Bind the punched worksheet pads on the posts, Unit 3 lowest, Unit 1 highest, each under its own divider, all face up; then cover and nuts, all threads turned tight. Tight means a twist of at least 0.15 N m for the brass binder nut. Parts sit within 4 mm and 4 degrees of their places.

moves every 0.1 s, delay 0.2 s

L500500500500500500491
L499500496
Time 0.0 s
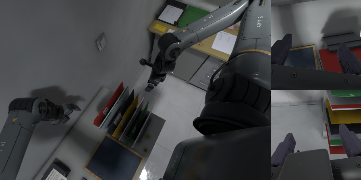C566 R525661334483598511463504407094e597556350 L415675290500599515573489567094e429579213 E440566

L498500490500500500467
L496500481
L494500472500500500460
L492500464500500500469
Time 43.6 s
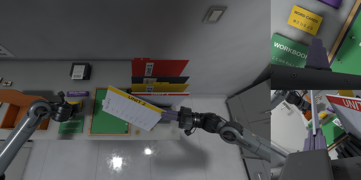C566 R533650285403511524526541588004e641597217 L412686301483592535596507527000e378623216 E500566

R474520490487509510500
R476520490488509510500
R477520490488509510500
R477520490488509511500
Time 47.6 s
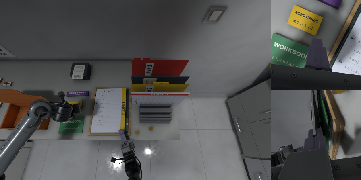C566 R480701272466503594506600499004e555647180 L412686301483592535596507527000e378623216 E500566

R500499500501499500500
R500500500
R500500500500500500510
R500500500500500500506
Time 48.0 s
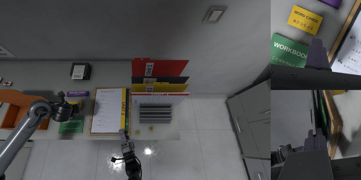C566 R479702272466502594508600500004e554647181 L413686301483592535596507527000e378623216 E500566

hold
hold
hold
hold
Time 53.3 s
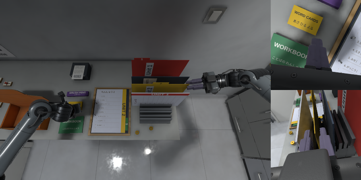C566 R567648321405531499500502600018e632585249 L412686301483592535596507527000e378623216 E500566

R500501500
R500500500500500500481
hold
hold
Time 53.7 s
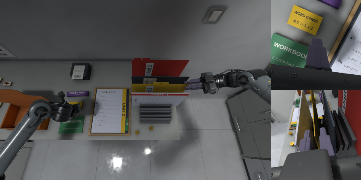C566 R566648321405531499500502600018e632586249 L412686301483592535596507527000e378623216 E500566

hold
hold
hold
hold
hold
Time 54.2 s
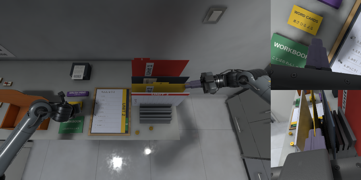C566 R566648321405531499500502600001e632586249 L412686301483592535596507527000e378623216 E500566

R500495500
R500488500
R500479501
R501471501e507486492
R500462501
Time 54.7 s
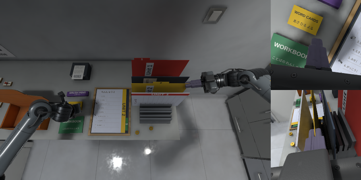C566 R566647321405531499500502600001e633585248 L412686301483592535596507527000e378623216 E500566

R499455501500500501500
R490452501500500505500
R479453500500500510500
R471455499500501513500
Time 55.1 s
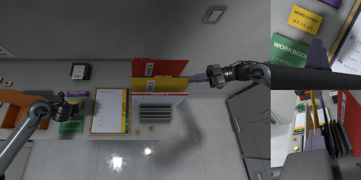C566 R565632321405531499500502600001e636578245 L412686301484592535596507527000e378623216 E500566

R466457498500502515500
R462461497499502516500
R460465496498503516500e498519495
R457470493497504517500e496522496
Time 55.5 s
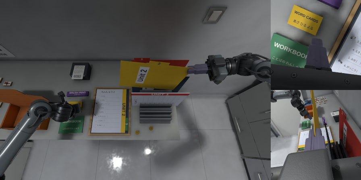C566 R553610321401514501501502600001e638581240 L412686301483592535596507527000e378623216 E500566

R456477491495505517500e494525496
R457490488493507515500
R459501486491508514500
R463513484489509512500
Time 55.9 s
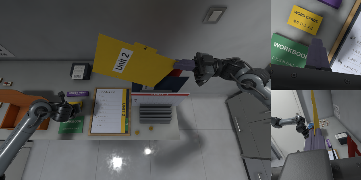C566 R535596318401490507506508599001e636591238 L413686301483592535596507527000e378623216 E500566

R466522483488509510500
R469529482488509508500
R472533482487509507500
R475535482486509506500
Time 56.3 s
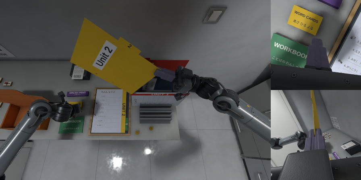C566 R518601312406475523517526595001e632604235 L412686301483592535596507527000e379623216 E500566

R477537482486509506500e485528487
R479539482487509506500
R480539483487509506500
R481539483486509506500
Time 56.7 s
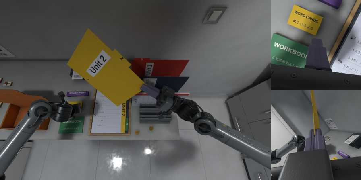C566 R506616304414473542526547584001e626616229 L412686301483592535596507527000e378623216 E500566

R483539483486509506500
R484538483486509507500
R485537484487509508500
R486536484487509508500e471522477
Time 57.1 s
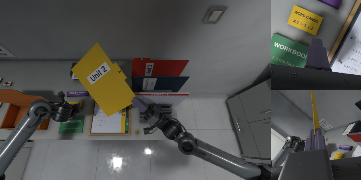C566 R498634296423477560533566568001e616630219 L412686301483592535596507527000e379623216 E500566

R487536485487509508500
R488535486487509508500
R488534485488509508500
R488533485488509509500
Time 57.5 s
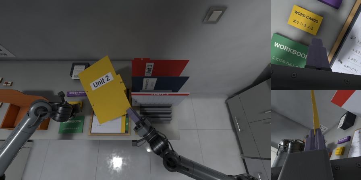C566 R492650289436482574532582547001e603640208 L413686301483592535596507527000e379623216 E500566

R489534485488509510500
R490534486488509509500
R490534486488509509500
R491534486489509510500
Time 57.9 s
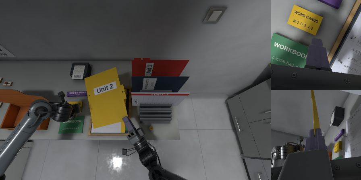C566 R487666282449490586526593526001e588647195 L412686301483592535596507527000e378623216 E500566

R491535486489509510500e464502482
R492534488490508508500
R493530491492507507500
R496523494495505505500
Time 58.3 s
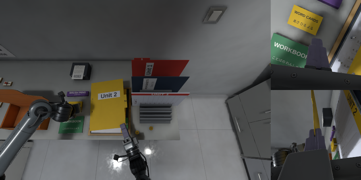C566 R483681276463500593514599506001e571648185 L412686301483592535596507527000e379623216 E500566

R498516496497502503500
R500508499
hold
hold
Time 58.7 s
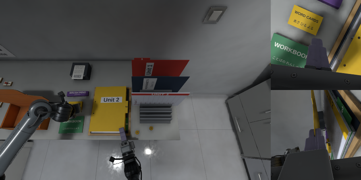C566 R481691273470505595507600496001e561648181 L412686301483592535596507527000e379623216 E500566

hold
R500502500
R500504499
R499504499
R500505500
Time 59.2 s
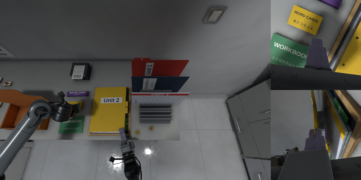C566 R481693273470506595506600495001e561648181 L412686301483592535596507527000e378623216 E500566

R500506500
R500506500
R500506500
R499507500501501500500
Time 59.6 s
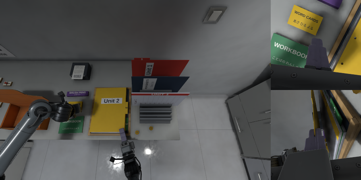C566 R481695273470506595506600496001e559648181 L412686301483592535596507527000e378623216 E500566

R499510500502500499500
R500511500503500498500
R501507501503500499500
hold
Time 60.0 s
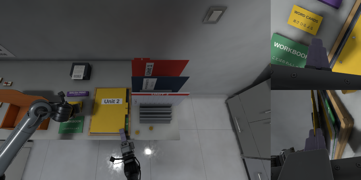C566 R480698273470505595506600497001e556648182 L412686301483592535596507527000e378623216 E500566

hold
hold
R500500499500500499510
R500500499500500499507
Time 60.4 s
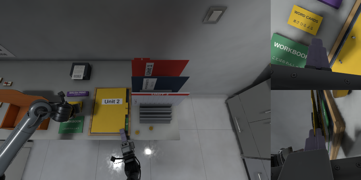C566 R481701273470503595508600500001e554648183 L412686301483592535596507527000e378623216 E500566

hold
hold
hold
hold
R503500499
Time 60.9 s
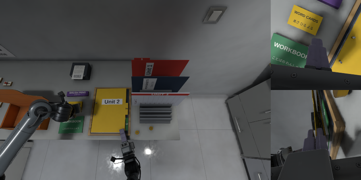C566 R481701273470503595508600500006e554648183 L412686301483592535596507527000e378623216 E500566

R508500496
R513500493
R516500491
R517499491
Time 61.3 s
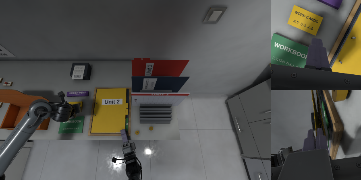C566 R483701271470503595508600499006e556648182 L412686301483592535596507527000e379623216 E500566

R518498492e519499495
R520493495502498498503
R523487500505495495500
R527482503507492493507
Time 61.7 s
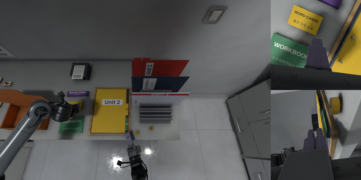C566 R490700268469503595509600500006e564647179 L412686301483592535596507527000e378623216 E500566

R529480506509490491500
R529480507510489490503
R529480508511489490500
R529481508511489490504
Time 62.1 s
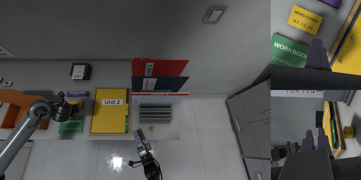C566 R503692269457497590520597513016e583646182 L413686301484592535596507527000e378623216 E500566

R529482508510489490500e546481524
R530483508510489490500
R531483508510489490500
R532483507510489490500
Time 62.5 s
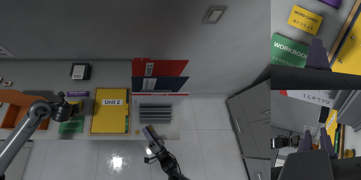C566 R516684273442491581531590532020e605639191 L412686301484592535596507527000e378623216 E500566

R534484507510489490500
R536485508511489490500
R537486508511489490500
R538486508510489491500
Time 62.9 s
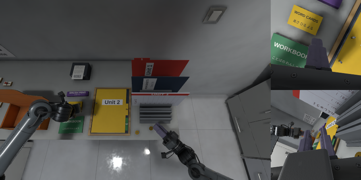C566 R530677276427490568537578551020e622626200 L412686301484592535596507527000e378623216 E500566

R538487508510489491500
R538487510510489490500
R537487511510489490500
R534487513510489490500
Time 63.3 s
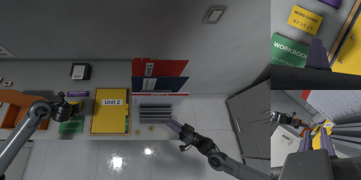C566 R545672279417492555538564567020e634612206 L412686301484592535596507527000e378623216 E500566

R530486514510489490500
R527486516510489491500
R525486517510489491500
R522486519510489490500
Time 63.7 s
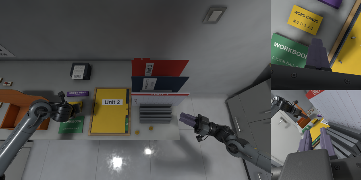C566 R560665285408498539534547581020e641600211 L412686301483592535596507527000e378623216 E500566

R519485520510489490500
R516485521510488490500
R514485522510488490500
R512485523510489490500
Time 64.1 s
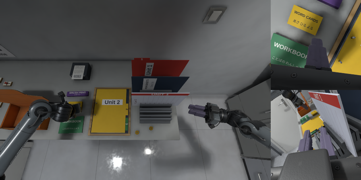C566 R571658294403509522523527594020e643592218 L412686301483592535596507527000e378623216 E500566

R510485523510489490500
R507486522509490490500
R503489520508491491500
R497493515507492494500
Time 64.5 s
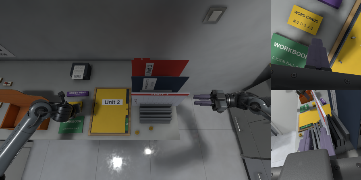C566 R576652303402519509511511599020e641587229 L412686301483592535596507527000e378623216 E500566

R493496510504495496500
R493499505502498498500
R496500501501499499500
hold
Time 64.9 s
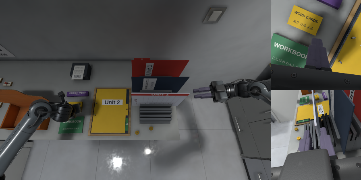C566 R575649310404529500500500600020e638583238 L412686301483592535596507527000e378623216 E500566

hold
hold
R495502500
R490504500
R484506500
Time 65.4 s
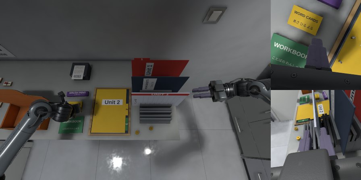C566 R575649310404529500500500600020e638583239 L412686301483592535596507527000e378623216 E500566

R482506500
R484505500
R489503500
R495501501
